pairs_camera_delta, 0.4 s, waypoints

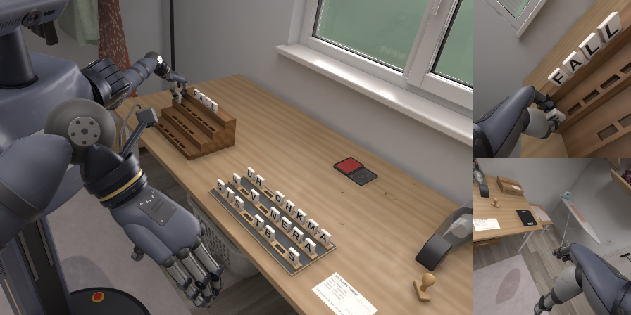R -83 151 508, -8 81 58, 93 27 -26, 96, tips 15 -12 123, 21 106 124, 4 106 125, -13 107 122, -28 104 102. L -261 -275 1678, -10 72 68, -81 34 -47, 7, tips 15 -35 124, 24 -57 125, 6 -57 125, -10 -43 56, -22 -42 51. Base. Camera 1646, 8 -81 -58

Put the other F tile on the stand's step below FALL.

R: position x=+0 y=+0 z=+0 | L: position x=-3 y=+5 z=+9 rotation rx=-6.2 ry=+2.1 rz=-3.8 grip=-7 thumb thumb_x=+1 thumb_y=-15 thumb_z=-5 index index_x=-1 index_y=+7 index_z=-2 middle middle_x=+0 middle_y=+7 middle_z=-3 ring ring_x=+0 ring_y=+0 ring_z=+0 little little_x=+1 little_y=+1 little_z=+1 | base forward=+0 left=+0 turn_left=+0.0
